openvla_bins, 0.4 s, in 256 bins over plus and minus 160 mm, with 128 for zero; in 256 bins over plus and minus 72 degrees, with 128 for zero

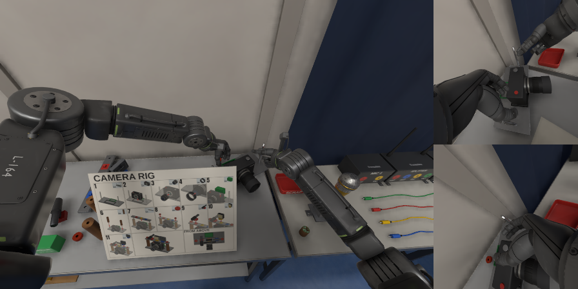R 160 26 682, -74 -11 67, 67 3 74, 39, tips 13 14 104, 20 66 105, 6 65 105, -8 34 55, -18 33 50. L 25 62 643, 19 84 51, -47 53 -70, 39, tips 13 -13 104, 18 -65 105, 3 -65 105, -11 -66 102, -23 -68 92. Base. Camera 1466, 0 -72 -70

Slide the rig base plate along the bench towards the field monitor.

128 128 128 128 128 128 125 128 128 128 128 128 128 128 128 128 128 128 128 128 128 128 128 128 128 128 128 128 124 128 128 128 128 128 128 128 128 128 128 128 128 128 128 128 135 118 141
